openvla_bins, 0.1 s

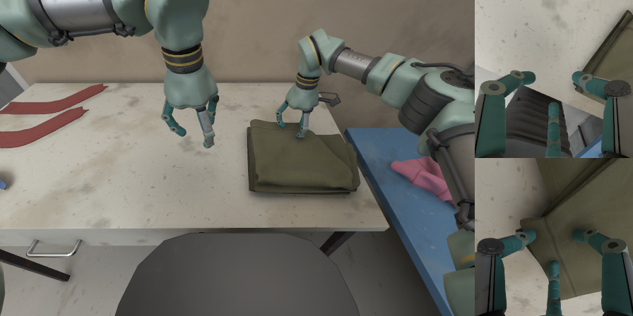R 190 -103 669, 0 67 74, -77 47 -43, 60, tips 0 -38 147, 33 20 147, -33 19 146. L -82 -60 441, 0 60 80, 50 -69 52, 60, tips 0 38 147, 33 -19 146, -33 -19 147. Base. Head 0 48. Camera 1263, 0 -67 -75

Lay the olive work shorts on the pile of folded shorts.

125 126 122 128 128 128 105 128 128 128 128 128 128 128 128 128 128 128 128 128 128 128 108 128 128 128 128 128 128 128 128 128 128 128 128 128 128
